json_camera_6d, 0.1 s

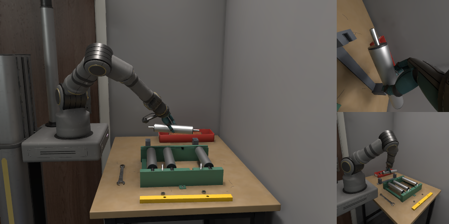R 23 78 1278, 49 83 28, 9 -36 93, 31, tips 14 17 105, 20 60 105, 5 61 105. Base. Camera 465, 1 -98 -21
{"arm": {"position": [0.023, 0.078, 1.278], "rotation": [-0.869, 0.428, 0.247, 0.087, -0.360, 0.929], "gripper": 0.031, "thumb": [0.014, 0.017, 0.105], "index": [0.020, 0.060, 0.105], "middle": [0.005, 0.061, 0.105]}, "base": [0.000, 0.000, 0.000]}

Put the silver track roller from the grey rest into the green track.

{"arm": {"position": [0.034, 0.084, 1.232], "rotation": [-0.775, 0.411, 0.480, 0.359, -0.339, 0.870], "gripper": 0.016, "thumb": [0.016, 0.046, 0.095], "index": [0.018, 0.045, 0.101], "middle": [0.005, 0.046, 0.100]}, "base": [0.000, 0.000, 0.000]}
